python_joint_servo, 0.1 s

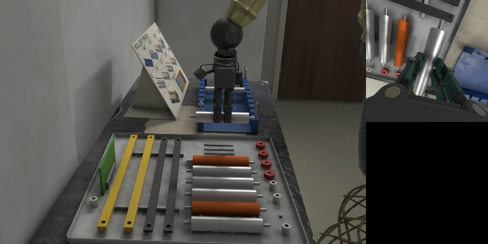R joints 158 -8 14 122 4 -35 15, 592 -69 884, 0 0 -100, -5 -100 0, 31. Torso joints 479. Base. Camera 720 989 1335, -1 -91 -41, -100 1 1
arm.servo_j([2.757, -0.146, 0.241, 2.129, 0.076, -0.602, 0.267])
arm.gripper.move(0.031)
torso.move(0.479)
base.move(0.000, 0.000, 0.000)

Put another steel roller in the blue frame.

arm.servo_j([2.797, -0.085, 0.175, 2.165, 0.033, -0.623, 0.218])
arm.gripper.move(0.000)
